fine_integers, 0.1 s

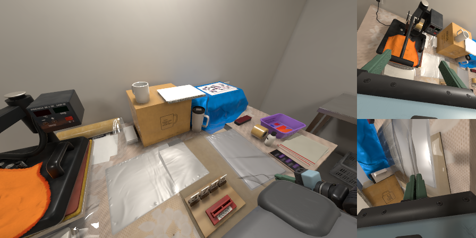R 231 -545 91, 78 -9 -62, -62 8 -78, 2. L 367 399 580, 75 -17 -64, -2 -97 24, 110. Base. Head -29 34. Camera 190 -42 573, 73 -40 -56, -48 -88 0
23131,-54540,9060,-15956,18012,-8630,233,36713,39859,58006,26552,1108,11965,11000,0,0,0,-4984,5911

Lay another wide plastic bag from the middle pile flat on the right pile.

22693,-54430,6607,-15632,17619,-9077,0,36739,39853,57991,26560,1113,11964,11000,3,-1,0,-4976,5911
